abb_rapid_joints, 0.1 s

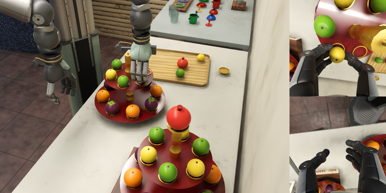R joints 99 55 -123 120 -65 -8 29, 419 -285 984, -1 0 -100, -54 84 1, 44, tips 0 -31 145, 23 29 146, 0 30 146, -23 29 146. L joints 95 10 -114 93 -67 3 126, 495 11 997, 0 0 -100, -68 73 0, 38, tips 0 27 145, 23 -21 146, 0 -28 147, -23 -22 146. Torso joints 885. Base. Camera 1198 -473 1585, -63 45 -63, 58 82 0
T_ROB_R: MoveAbsJ [98.8,55.2,-122.6,119.7,-65.3,-7.7,28.5], vmax, fine, tool0;
T_ROB_R: g_MoveTo 43.8;
T_ROB_R: Set_thumb [0.0,-31.4,144.6];
T_ROB_R: Set_index [23.0,29.3,146.5];
T_ROB_R: Set_middle [0.0,30.1,146.4];
T_ROB_R: Set_ring [-23.0,29.3,146.4];
T_ROB_L: MoveAbsJ [94.9,9.5,-113.5,93.2,-66.9,3.1,126.1], vmax, fine, tool0;
T_ROB_L: g_MoveTo 37.5;
T_ROB_L: Set_thumb [0.0,26.9,144.8];
T_ROB_L: Set_index [23.0,-21.3,145.8];
T_ROB_L: Set_middle [0.0,-28.3,147.3];
T_ROB_L: Set_ring [-23.0,-21.8,145.8];
Set_torso [885.3];
Set_base [0.0,0.0,0.0];

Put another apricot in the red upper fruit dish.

T_ROB_R: MoveAbsJ [98.8,55.2,-122.6,119.8,-65.3,-7.7,28.5], vmax, fine, tool0;
T_ROB_R: g_MoveTo 43.9;
T_ROB_R: Set_thumb [0.0,-31.4,144.7];
T_ROB_R: Set_index [23.0,29.2,146.4];
T_ROB_R: Set_middle [0.0,30.5,146.4];
T_ROB_R: Set_ring [-23.0,29.3,146.3];
T_ROB_L: MoveAbsJ [94.0,9.3,-113.9,92.7,-66.5,2.5,125.9], vmax, fine, tool0;
T_ROB_L: g_MoveTo 22.8;
T_ROB_L: Set_thumb [0.0,25.9,144.8];
T_ROB_L: Set_index [23.0,-20.6,145.7];
T_ROB_L: Set_middle [0.0,-26.3,147.3];
T_ROB_L: Set_ring [-23.0,-21.5,145.5];
Set_base [0.0,0.1,0.0];
